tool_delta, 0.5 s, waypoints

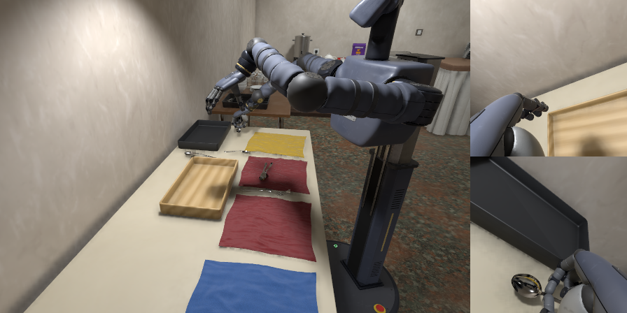R 22 578 1553, 0 100 0, -96 0 29, 0, tips 17 37 106, 20 51 107, 6 45 64, -10 42 58, -22 41 53. L -33 278 947, 0 100 0, 98 0 18, 96, tips 15 12 123, 21 -106 124, 4 -106 125, -13 -107 122, -28 -104 102. Base. Camera 1409, 0 44 90, 100 1 0

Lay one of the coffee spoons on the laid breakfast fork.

R650413482511505501500t501503498i500498499m500500500r500500500l500500500 L500500500
